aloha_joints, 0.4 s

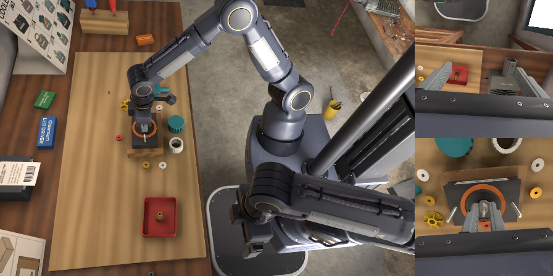R joints -11 41 -14 91 -15 50 10, 514 -203 94, 0 0 -100, -1 100 0, 18. L joints -27 -9 -8 115 -21 81 23, 296 217 299, 0 0 -100, 0 100 0, 110. Torso joints 514. Base. Camera 491 411 1013, -17 -51 -84, -99 12 12
[-0.470, -0.162, -0.143, 2.010, -0.358, 1.420, 0.407, 1.00, -0.198, 0.720, -0.236, 1.588, -0.259, 0.871, 0.177, 0.16, 0.514, 0.000, 0.000, 0.000]

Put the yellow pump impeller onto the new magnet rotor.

[-0.470, -0.162, -0.143, 2.010, -0.358, 1.420, 0.407, 1.00, -0.198, 0.720, -0.236, 1.587, -0.257, 0.871, 0.179, 0.26, 0.514, 0.000, 0.000, 0.000]
